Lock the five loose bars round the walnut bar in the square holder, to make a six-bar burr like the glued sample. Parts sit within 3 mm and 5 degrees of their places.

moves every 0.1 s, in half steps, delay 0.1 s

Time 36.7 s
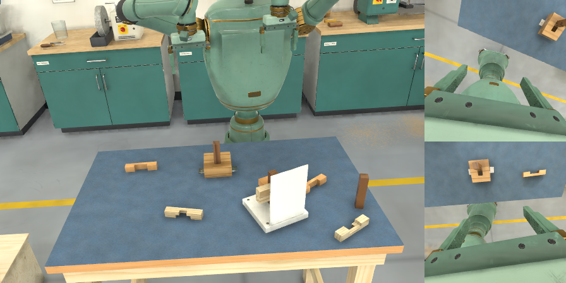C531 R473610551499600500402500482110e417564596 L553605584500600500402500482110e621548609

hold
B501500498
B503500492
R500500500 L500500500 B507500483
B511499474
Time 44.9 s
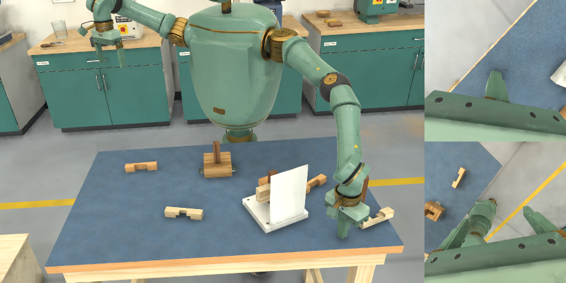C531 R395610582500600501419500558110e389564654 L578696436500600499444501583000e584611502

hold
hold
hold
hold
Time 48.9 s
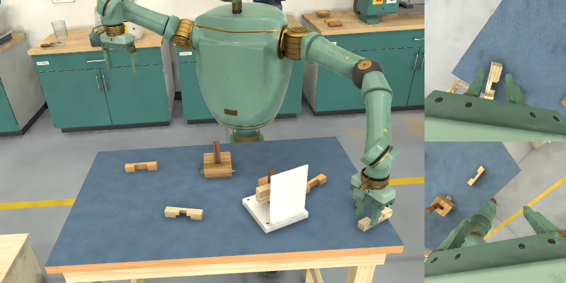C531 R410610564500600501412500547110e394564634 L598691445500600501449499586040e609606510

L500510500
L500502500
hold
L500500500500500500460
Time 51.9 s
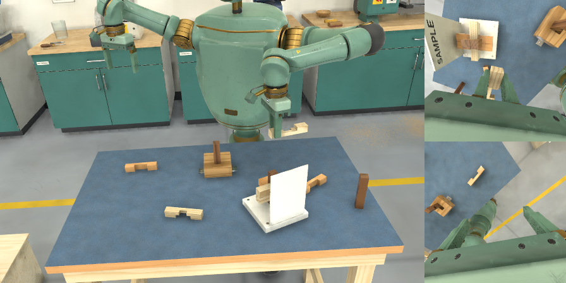C531 R410610564500600501412499547110e394564634 L535640491501600499475501597023e604577510

L392494581502510502500
L390494581500510500500
L390496581500512500500
L392506581502510502500
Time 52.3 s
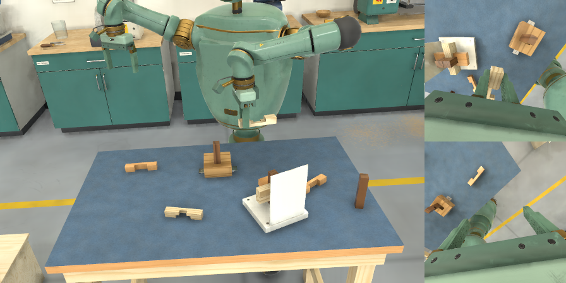C531 R410610564500600501412499547110e394564634 L513639507501600499482501598023e583570505

L394520579502510502500
L403544573502510502500
L411566568500510502500
L430592553500508502500
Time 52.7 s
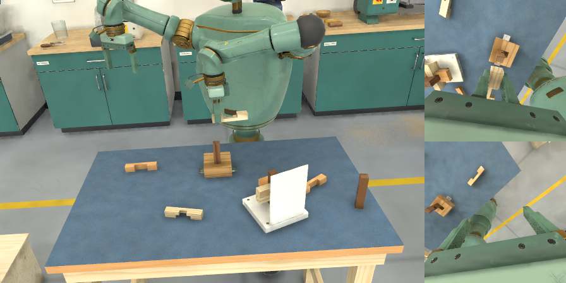C531 R410610564500600501412499547110e394564634 L492643522501600499489501599023e559569506

L449610539502508502500
L470622524502508502500
L485620513500506502500
L493602508500504502500
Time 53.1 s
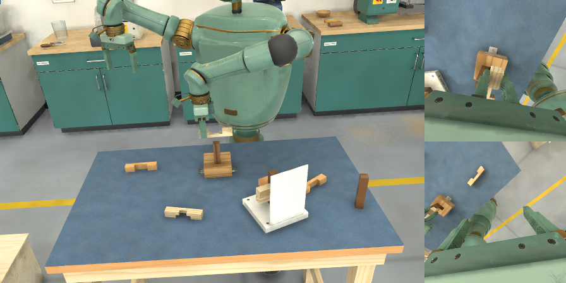C531 R410610564500600501412500547110e394564634 L481664530501600500495500600023e543583506

L498576504
L502542502
L502516502
hold
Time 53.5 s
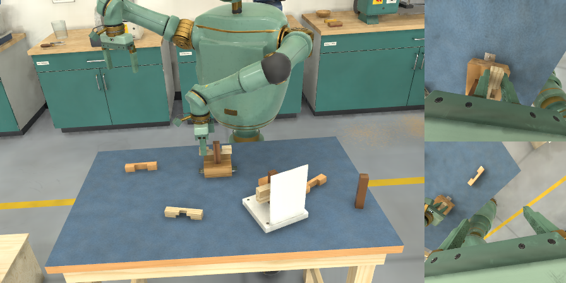C531 R410610564500600501412500547110e394564634 L480680531501600500497500600023e540594506

hold
L503502508
L507506511
L506510506
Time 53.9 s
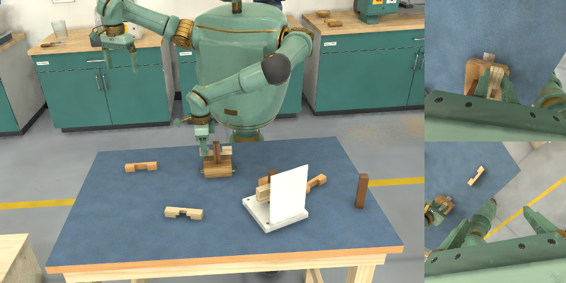C531 R410610564500600501412500547110e394564634 L480681532500600500497500600023e540594506

L504512498
L503514492
L501514490
L501510492
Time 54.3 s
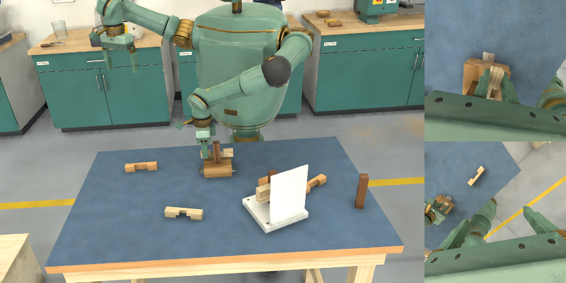C531 R410610564500600501412500547110e394564634 L481684531501600500497500600023e540596506

L501506492
L501502490
L501502488
L503502486
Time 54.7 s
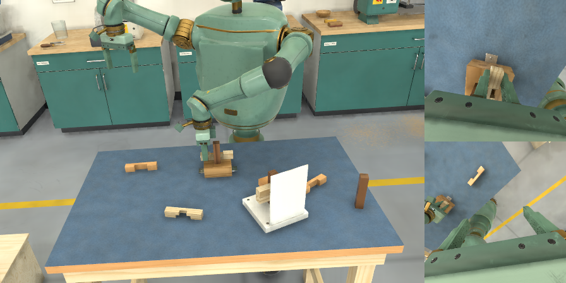C531 R410610564500600501412500547110e394564634 L481685530501600500497500600023e540597506

L503502484
L501502486
L501502490
L500502494
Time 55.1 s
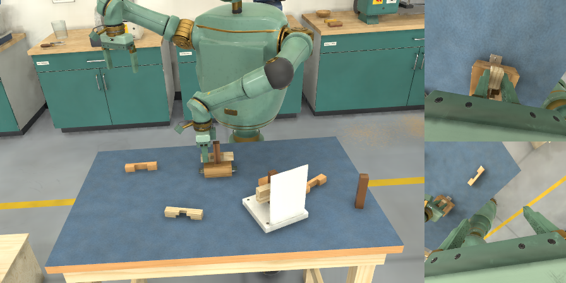C531 R410610564500600501412500547110e394564634 L481685527501600500497500600023e542598505

hold
hold
L500502498498500500511
hold
hold
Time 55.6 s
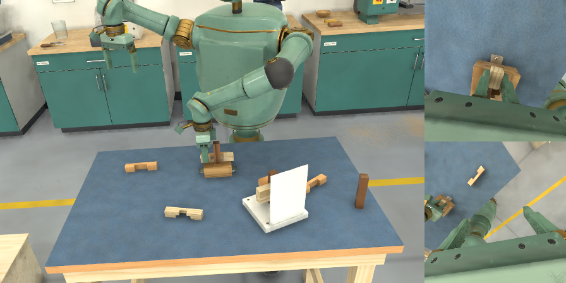C531 R410610564500600501412500547110e394564634 L481685527501600500497500600023e542598505

hold
L502494502
L502472502
L500444500
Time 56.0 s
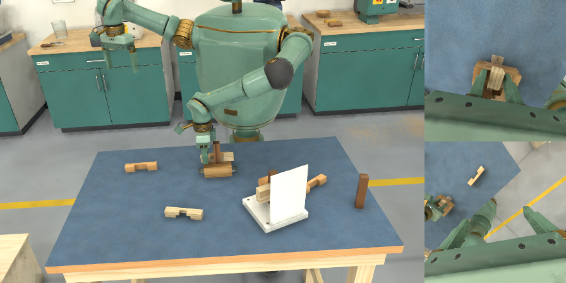C531 R410610564500600501412500547110e394564634 L481685526501600499497501600034e542598505

L504408498500494500500
L512386495502488500506e528416500
L533382484502484500500e548412499
L556394474500482500500
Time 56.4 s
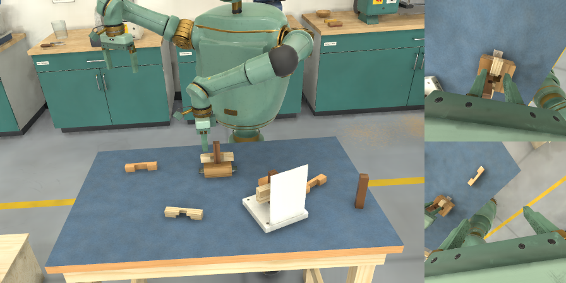C531 R410610564500600501412500547110e394564634 L482668526500600499493501600036e545585505

L585430460500480500500
L606468451502478498500
L618506446502476498500
L618530444500476498500
